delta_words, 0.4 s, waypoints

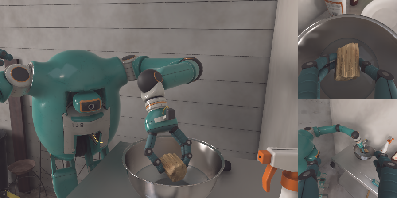R -371 83 671, 89 34 31, 36 -11 -93, 126, tips 0 -75 146, 12 74 147, -12 74 147. L 61 350 604, 24 82 -53, -94 6 -34, 46, tips 0 31 145, 12 -32 146, -12 -32 146. Camera 1352, 0 28 96, 100 0 0

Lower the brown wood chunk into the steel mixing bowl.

R right 0 L down 42 tipaway 0 close 15t500490498i500509498m500508498
